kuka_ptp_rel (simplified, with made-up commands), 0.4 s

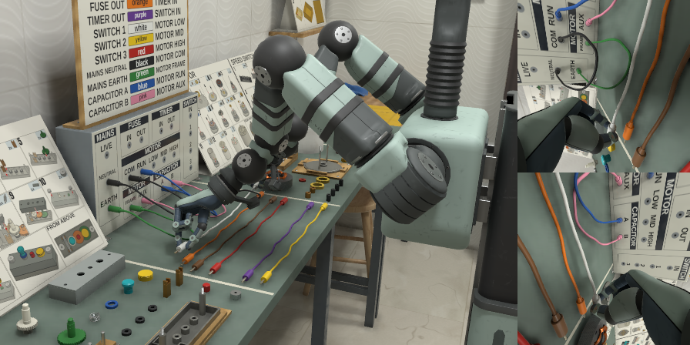R joints 132 -3 39 115 69 10 3, 495 -181 38, 1 -59 -81, 100 0 1, 1, tips 12 31 104, 13 51 106, 6 38 53, -8 36 47. L joints 132 1 38 117 69 13 1, 496 204 38, 1 59 -81, -100 0 -1, 2, tips 13 -29 104, 14 -49 106, 6 -38 53, -8 -36 47. Torso joints 659. Base. Camera -43 1190 566, 34 -88 -32, -93 -37 3

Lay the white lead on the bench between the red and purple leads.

R: PTP_REL {A1 8.10, A2 -4.55, A3 5.69, A4 18.98, A5 0.95, A6 -3.96, A7 18.55}
R: GRIP(0.4)
R: SET_thumb({thumb_x 0.6, thumb_y 1.1, thumb_z 0.0})
R: SET_index({index_x 0.0, index_y 1.0, index_z 0.1})
R: SET_middle({middle_x 0.0, middle_y -1.1, middle_z 2.3})
R: SET_ring({ring_x 0.0, ring_y -0.2, ring_z 1.3})
L: PTP_REL {A1 9.28, A2 -6.09, A3 2.93, A4 19.35, A5 -1.17, A6 -3.45, A7 18.76}
L: GRIP(0.0)
L: SET_thumb({thumb_x 0.2, thumb_y -0.1, thumb_z 0.1})
L: SET_index({index_x -0.5, index_y -1.2, index_z 0.1})
L: SET_middle({middle_x 0.0, middle_y 1.0, middle_z 2.1})
L: SET_ring({ring_x 0.0, ring_y 0.5, ring_z 2.2})
SET_torso({t1 -0.9})
